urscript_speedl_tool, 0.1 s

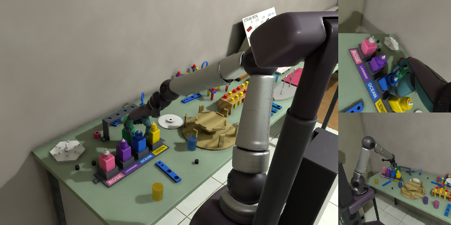R -77 772 984, 1 100 0, -98 1 21, 39, tips 15 19 124, 24 74 125, 6 73 125, -10 42 59, -22 40 54. Base. Camera 880, 3 56 83, 100 -5 0

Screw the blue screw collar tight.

speedl(in_tool([-0.007, -0.001, 0.000, -0.04, 0.02, -1.68]), a=5)
rq_move(154)
set_thumb([0.000, 0.000, 0.000])
set_index([0.000, 0.000, 0.000])
set_middle([0.000, 0.000, 0.000])
set_ring([0.000, 0.000, 0.000])
set_little([0.000, 0.000, 0.000])
set_base([0.000, 0.000, 0.00])
